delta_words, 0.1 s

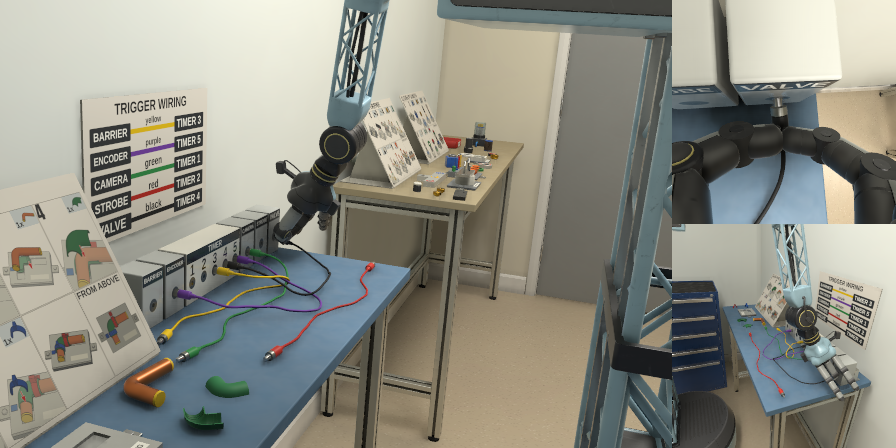R -83 448 1581, -40 86 32, 44 -12 89, 0, tips 0 -12 156, 30 115 164, 0 6 159, -30 119 162. Camera 1350, 2 25 97, 100 -6 0

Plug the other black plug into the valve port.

R left 5 down 1 away 2 tipaway 0t500504498i500498501m500492496r500499501
